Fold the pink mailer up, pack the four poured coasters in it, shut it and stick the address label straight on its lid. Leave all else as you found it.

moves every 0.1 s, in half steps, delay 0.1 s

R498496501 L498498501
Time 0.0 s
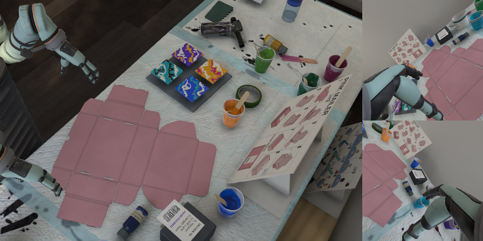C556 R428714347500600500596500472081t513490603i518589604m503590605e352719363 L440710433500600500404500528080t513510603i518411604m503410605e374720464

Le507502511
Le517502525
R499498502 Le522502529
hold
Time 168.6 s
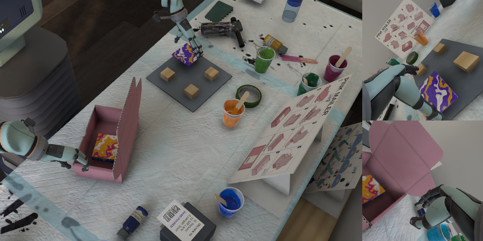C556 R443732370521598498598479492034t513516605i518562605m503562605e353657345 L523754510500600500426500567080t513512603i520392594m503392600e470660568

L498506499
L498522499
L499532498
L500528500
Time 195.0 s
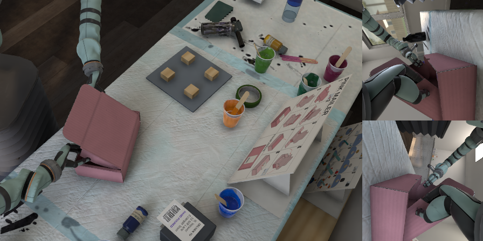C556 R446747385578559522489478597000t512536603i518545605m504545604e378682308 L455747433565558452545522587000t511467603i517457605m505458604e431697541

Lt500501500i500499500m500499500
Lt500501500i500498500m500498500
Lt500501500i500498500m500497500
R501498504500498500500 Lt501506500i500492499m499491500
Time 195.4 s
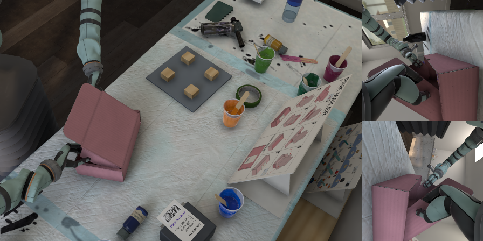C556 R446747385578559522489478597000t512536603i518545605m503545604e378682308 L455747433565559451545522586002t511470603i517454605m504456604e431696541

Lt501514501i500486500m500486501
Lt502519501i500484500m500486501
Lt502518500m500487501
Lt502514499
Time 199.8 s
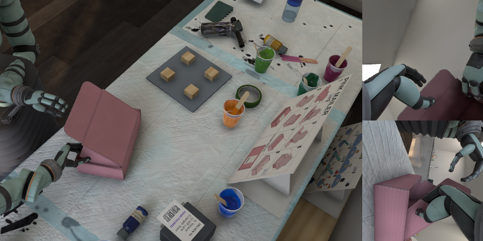C556 R446747385578559523488478597000t512536603i518544605m503546604e379681308 L428722409586545475458589516035t513485604i517437605m503436605e376748496

L500484500
hold
hold
L522504507501498502500
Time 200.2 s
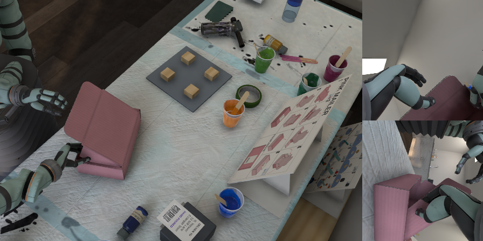C556 R446747385578559523488478597000t512536603i518544605m503546604e379681308 L429719408586545476456589508035t513485604i517437605m503436605e374747490

L541510508501498504500
Rt507524488i497472480 L540512504
L529512499
L514508498
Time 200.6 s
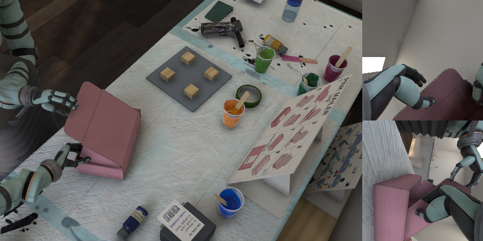C556 R446747385578559523488478597000t512536603i518544605m503546604e379681308 L436721409586546477455589508035t513485604i517437605m503436605e376747491

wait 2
Lt500497500i501502500m500503500
Lt500495500i501504500m500505500
hold
Lt500496500i500504500m500505500
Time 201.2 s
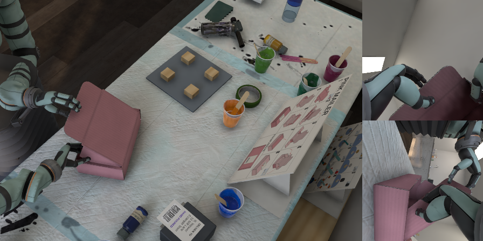C556 R446747385578559523488478597000t512536603i518544605m503546604e379681308 L438722409586546477455589508031t513483604i518438605m503439605e377747491

Lt500496500i500504500m500505500
Li500504500m500505500
Lt500496500i500504500m500505500
Lt500496500i500504500m500505500
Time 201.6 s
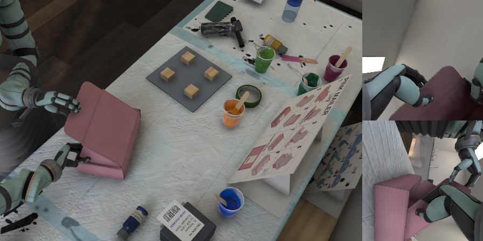C556 R446747385578559523488478597000t512536603i518544605m503546604e379681308 L438722409586546477455589508021t513478604i518443605m503445605e377747491

Lt500496500i500504500m500505500
Lt500496500i500504500m500505500
Lt500496500i500504500m500505500
Lt500496500i500504500m500505500
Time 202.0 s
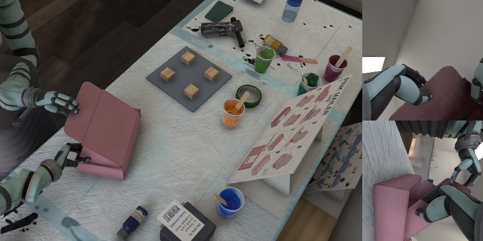C556 R446747385578559523488478597000t512536603i518544605m503546604e379681308 L438722409586546477455589508012t513474604i518448605m503450605e377747491

Lt500496500i500504500m500505500
Lt500496500i500504500m500505500
Rt508523488m500495498 Lt500496500i500504500m500501500
Lt500496500i500505500
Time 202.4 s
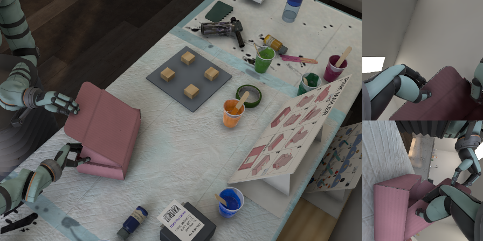C556 R446747385578559523488478597000t512536603i518544605m503546604e379681308 L438722409586546477455589508003t513470604i518452605m503455606e377747491

Lt499500500i500505500
Lt500494498i499503499m500504499
Lt502480491i498511494m501509495
Lt504469483i498518489m501513493
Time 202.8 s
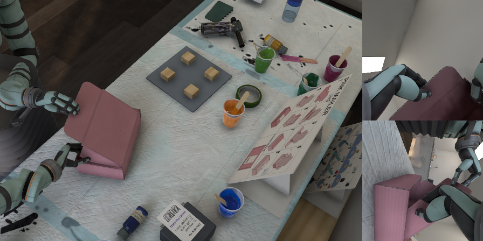C556 R446747385578559523488478597000t513536603i518544605m503546605e379681308 L437722409586546477455589508001t513469605i518456606m503455606e377747491

Lt505467480i499520488m501513492
L499496502
Lt504469482
hold
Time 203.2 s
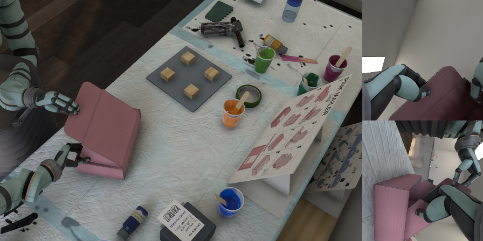C556 R446747385578559523488478597000t513536603i518544605m503546605e379681308 L438722408586546477454589509000t513466604i517456604m504456605e377747491

hold
Rt504512495i498484492m500497499
Rt500499500i500499500m500499500
Ri500501500m500501500
Rt500498500i499501500m500502500
Rt501498500i500502499m500503499
Rt501498500i500502500m500503500
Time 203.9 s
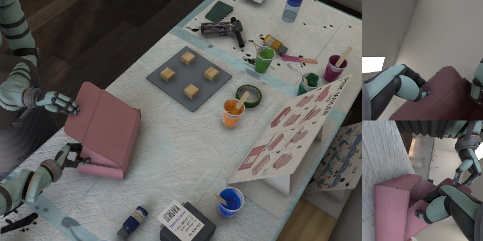C556 R446747385577559523488478597002t512533603i518547605m503548605e379681308 L438722408586546477455589509000t513466604i517456604m504456605e377747491

Rt501490501i500510500m500508500
Rt500484501i500516500m500513501
Rt500480501i500519500m500517500
Rt500480500i500519500m500519500
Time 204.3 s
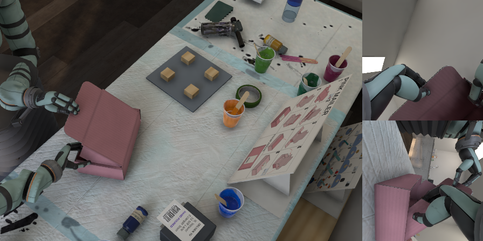C556 R447748385578559523488478597023t513523604i518558605m503558605e379681308 L438722408586546477454589509000t513466604i517456604m504456605e377747491

Rt500480500i500518500m501519500
Rt500480500i499518500m501519500
Rt500484500i499515500m500516500
Rt500489499m500510500
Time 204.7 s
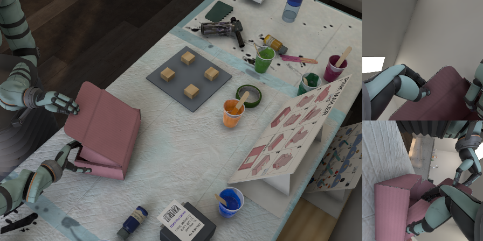C556 R447748385578559523488478597070t513499605i518581606m504581605e379681308 L438722408586546477455589509000t513466604i517456604m504456605e377747491

Ri500504499
hold
hold
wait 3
R492492500
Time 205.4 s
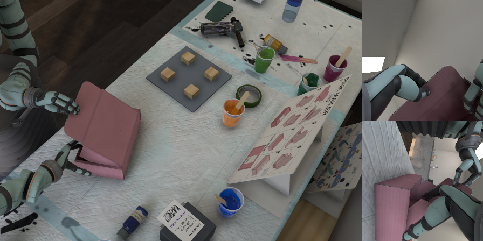C556 R447748385578559523488478597081t513491604i517586605m503588605e379681308 L438722408586546477455589509000t513466604i517456604m504456605e377747491

R481482497
R468472488
R454462475
R457460455
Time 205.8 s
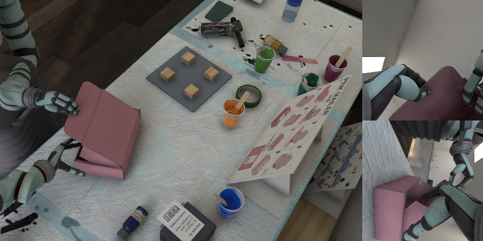C556 R441743382578559523488478597081t513491604i517586605m503588605e375678307 L438722408586546477455589509000t513466604i517456604m504456605e377747491

R475468434
R508472436507498504500 L502494501498500494500
R549470458520494511500 L508490500496500485500
R576468482525490518500 L510492499495500474500
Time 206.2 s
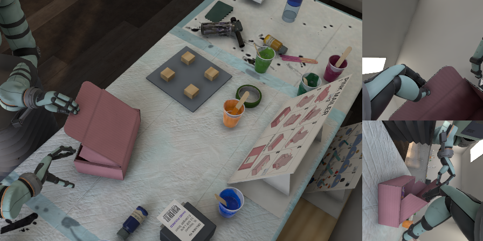C556 R440737369576559526488474596081t513491604i517586605m503588605e368665305 L438721408587543477458590508000t513466604i517456604m504456605e378747491

R580470496524488521500 L506500500494500469500
R574476508523488523500 L502504501493500467500
R569484519521486524500 L499504502493500467500
R562494533515484525500e589508541 L499502502494502469500t504471483m501514492
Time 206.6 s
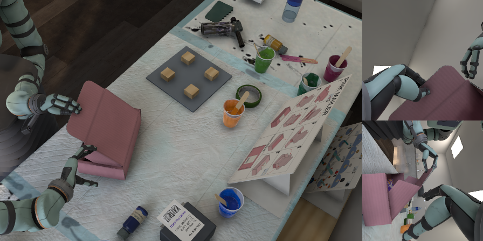C556 R457732370562565544485454588081t513491604i517586605m503588605e383663309 L440721408595521476480598504000t513465603i517455605m504456606e384747493

R558504547511484526500e592510551 L501502502495500472500
R553510563507484527500 L502500501495500481500
R548518574504484530500
R544526584502484531500
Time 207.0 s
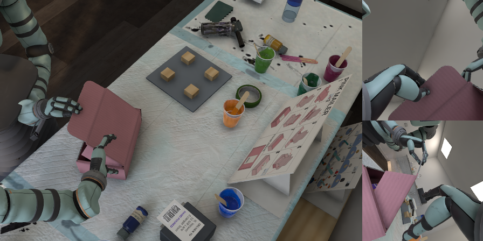C556 R469734381540572557485444582081t513491604i517586605m503588605e403666320 L440721408597504475496600501000t513465603i517455605m502456606e389746494

R540530589497486528500 L497496503
R534532592495488528500
R532532593493488529500
R525526572493490520500
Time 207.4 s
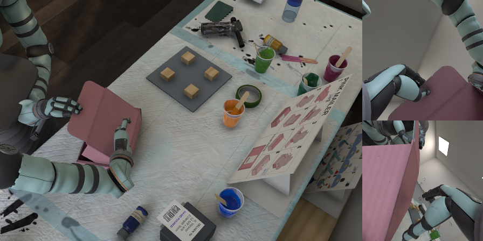C556 R477741401515580559488443581081t513491604i517586605m503588605e420673339 L440721408597504475496600501000t513465603i517455605m502456606e389746494

R510512537
hold
hold
R498496499
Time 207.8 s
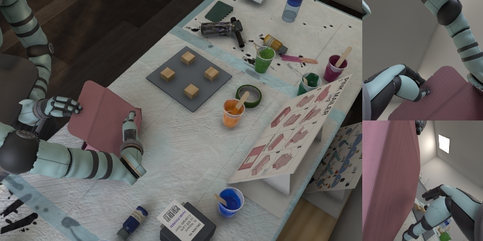C556 R479744408508582557489444582081t513491604i517586605m503588605e425677350 L440721408597504475496600501000t513465603i517455605m502456606e389746494

hold
hold
R500498500 L501496502t504472484i499522487
hold
hold
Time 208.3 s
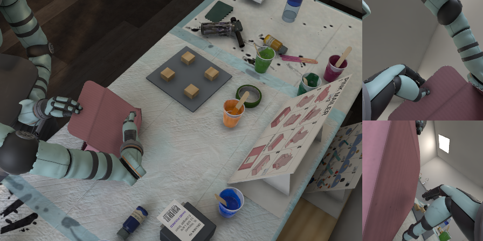C556 R479744407509582557489444582081t513491604i517586605m503588605e425677349 L440721408597504475496600501000t513465603i517455605m502456606e389746494

hold
R493506506498496501500
R490518509496492499500
R490518509496494499500
R491512504 L501498502
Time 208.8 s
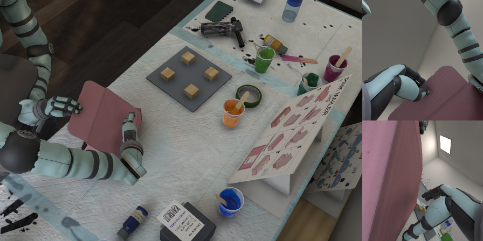C556 R478747408507582556487445582081t513491604i517586605m503588605e425679351 L440721408597504475496600501000t513465603i517455605m502456606e389746494

R490506503 L505502503499498498500
R490500503 L507508502499496498500
R490498503 L505516503t503473485m503515491
L502524501
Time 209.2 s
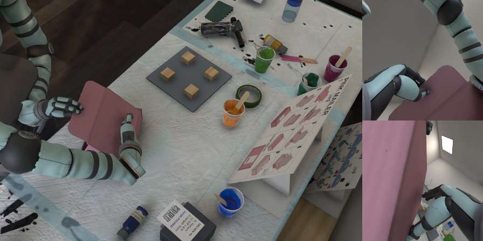C556 R476749409507583555486446583081t510490603i517586605m503588605e425680351 L441722408597503476497600501000t513464603i517454605m502455606e389746493

R497498503t506501501 L504530501
R497498503501500502500t509502502 L508532500t503475486i498523487m503517489
Rt513504503 L512530499t505472483i499522488m503515492
R496500501t517506504 L514528498
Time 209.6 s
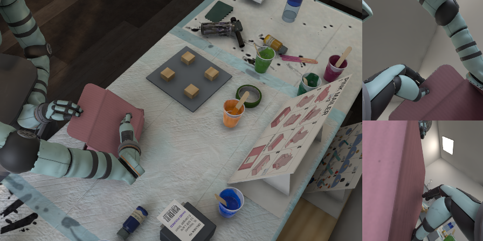C556 R476749409507583555485446583081t502487601i517586605m503588605e425680351 L440727409597502477498600500000t512462602i518454605m502454606e387746493

Rt520508505 L514522498
Rt522509505
Rt524510505
Rt526511505
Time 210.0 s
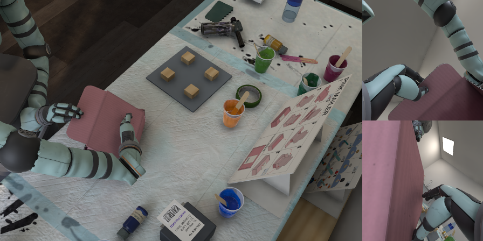C556 R476749409507583556484446583081t501486600i518586605m503588605e425680352 L439729409597502477498600500000t512460601i517452605m501452607e387746493

R495500503501506504500t527512505
R497500505502514506500t529513505e497488490
R501500504500522508500t530514504 L518506499
R503500503501526510500t532514504 L527496499499502498500
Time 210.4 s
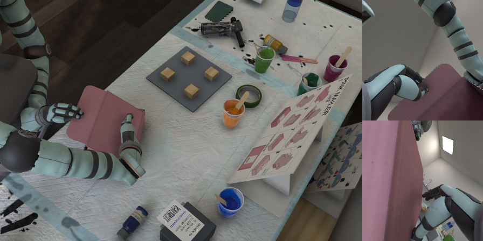C556 R477749408508583555486446583081t504488601i518586605m503588605e425680351 L439729408597502477498600500000t512459601i517451605m501452607e387746493

R501500504503528510500t532514503 L534486497498504492500
R497500505t532514502 L539480498499502488500t505477486
R493500506502510506500t531513501 L536480497498500486500
Rt530512500 L530484496496500485500
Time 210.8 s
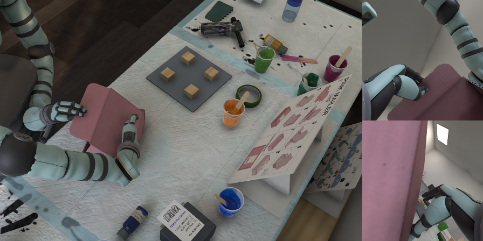C556 R479749408513583554500446584081t509492604i518587605m503588605e424678348 L443725408597495475505600499000t513459601i517451606m501451607e392745493

Rt525508499 L522486498496500485500
Rt518505498 L512496499497500490500t505474483i499524488m503517491
Rt511502498 L502506499499500496500
Rt505500499 L496512501
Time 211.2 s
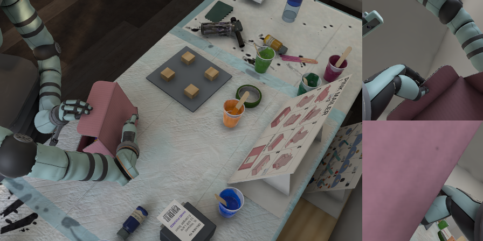C556 R479749408513583554502446584076t529498605i518587605m503588605e424677347 L448722408595483476517599497000t513461602i517452605m502452607e397744491

Rt502498499 L494516502
Rt500497499
Rt498496499 L498506501
Rt497495499
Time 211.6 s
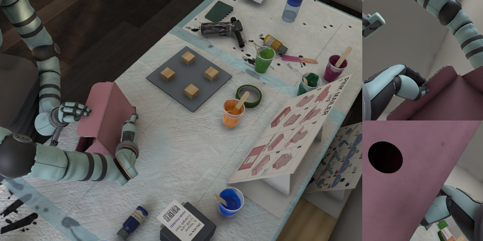C556 R479749409513583554503445584078t529497605i518587605m503588605e424677347 L447724408595482476518598496000t514462602i518452605m504452607e396744490

Rt497495499
R501496498t491502501i500498501m500498500 Lt503478487i499517492m500513493
R513490486t488510501i500493500m500492500 Lt501492497i500506498m500505498
R524480471t489514501i500489500m500488500 L501500502t500501500i501500500m500499500
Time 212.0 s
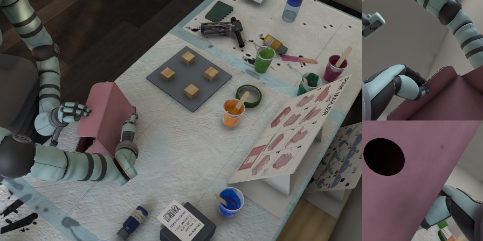C556 R479749408513583554503445584081t524492604i518586605m503588605e424677347 L446724408595482476518598496000t514462602i517452605m505452607e396744490

R509466446494496491500t493511500i500490500m500488500 L502486501503496512500i502499500m500499500
R487454425487494483500t497509500i500490500m500488500 L502472501504492524500t500502500i501498500m500498500e492502502
R476448415484492479500t499510500i500489500m500488500 L501468502506494530500t500502500i500498500m500498500
R472448414484492477500t499505500i500490500m500490500 L498472501506498531500t500506501i500496500m500494499
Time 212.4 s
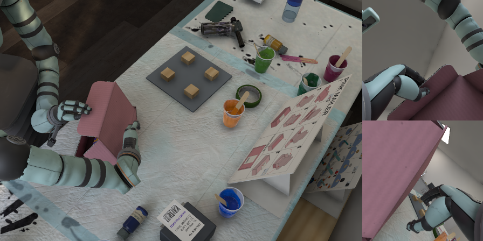C556 R481742397517585550498449586055t513506605i517574606m503574605e421671342 L447722408597491478509600498001t514463603i517449606m505449608e395744491

R466448416483490475500i500497500m500495500 L501476502504500532500t500513501i500490499m499489498
R463448421483488475500t500503500i500497500m500497500 L501478502504500530500t499518501i500484498m499486497
R457452429485486473500e447446456 L501482502505500528500t499516501i500484498m499491498
R451458440485486473500t500499500e444452459 L497484503505500526500i500493499m499496499
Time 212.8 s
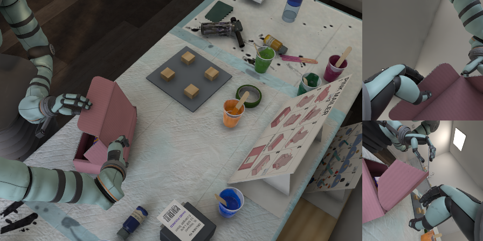C556 R475732378530586542484462591041t513512605i517566606m504565606e411658329 L448718408597515479485599502021t513474604i518440605m504440606e390745491

R446468458487486472500t500507499i500494499m500497499e444462461 L483486506502500516500i500502500
R440476474486484471500t500501500i500499500m500499500 L468486510i500505501m500501500
R436484492488484470500 L454484514
R433488505490484470500t500499500m500501500 L450482513
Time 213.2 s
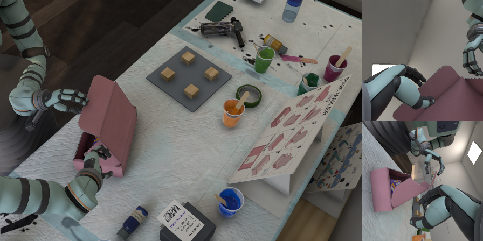C556 R464725367545581537467477592033t513516605i517561605m504563605e398649320 L444715408594528480472596504036t512484604i518435605m503436605e385746490

R430496516492486469500 L465488509
R428502527492486469500
R429506535494484469500
R435506535494486470500
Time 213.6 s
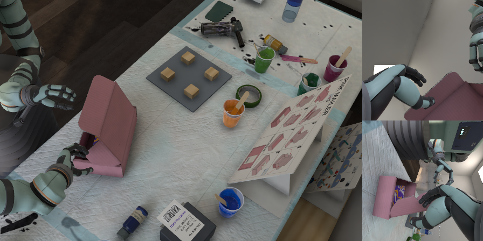C556 R449724369560571537454493589035t513515605i517563606m504563605e384647312 L437713410594528480473596504035t512485604i518436605m504436605e381747491

R458504523495492483500
hold
hold
hold
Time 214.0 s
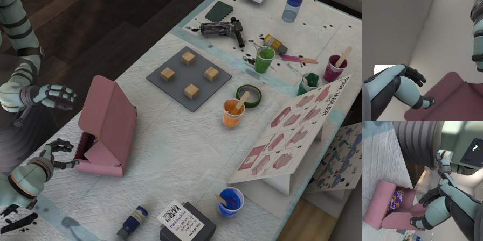C556 R441725374567563539448502586035t513515605i517563606m504564605e377649309 L437713410594527480473596504035t512485604i518436605m504436605e381747491

hold
hold
R497498503 L497496503
hold
hold
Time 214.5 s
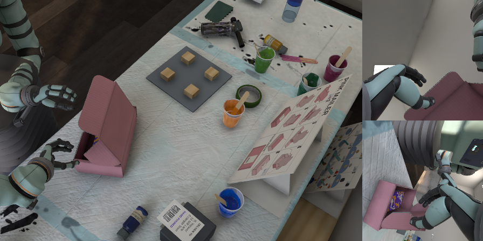C556 R441725374567563539448502585035t513515605i517563606m504564605e377649309 L437713410594527480473596504035t512485604i518436605m504436605e381747491

L499498502
hold
L497498503502502499500
R508500506500498500500 L497500511509510496500
R519504510501498502500 L497504521516520490500
R523508510501500504500 L500504525520526489500
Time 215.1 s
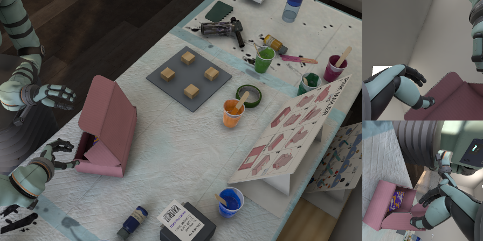C556 R441726374567563540447502585035t513515605i517563606m504564605e378649310 L437713410594527477474596508035t512485604i518436605m504436605e383747494

R521506511501500504500 L500504525522526488500
R512502507 L500504523522526488500e556476574
R502498501500500500500 L498504523522526488500e558468574
L498504523522524488500
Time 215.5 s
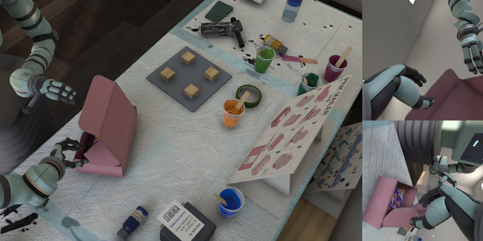C556 R446728376565565541447500585035t513515605i517563606m504564605e384651311 L437715415590524463486595528035t512485604i518436605m504436605e393744511

L500504523522524488500
L502504522522524488500
R499498502 L502504524524524488500
L502504524524524488500
